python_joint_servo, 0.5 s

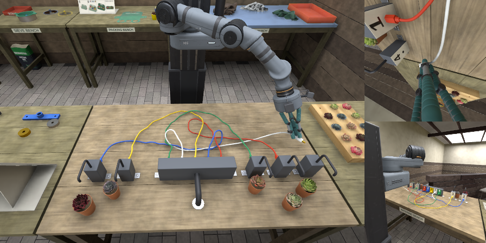R joints 35 -95 90 35 -35 26 125, 568 454 82, 44 39 -81, -61 -54 -58, 13. Torso joints 906. Base. Camera 1082 -66 719, -69 2 -72, 3 100 0
arm.servo_j([0.617, -1.660, 1.572, 0.616, -0.606, 0.459, 2.173])
arm.gripper.move(0.013)
torso.move(0.906)
base.move(0.000, 0.000, 0.000)

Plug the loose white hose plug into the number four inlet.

arm.servo_j([0.344, -1.478, 1.714, 0.346, -0.922, 0.853, 2.587])
arm.gripper.move(0.000)
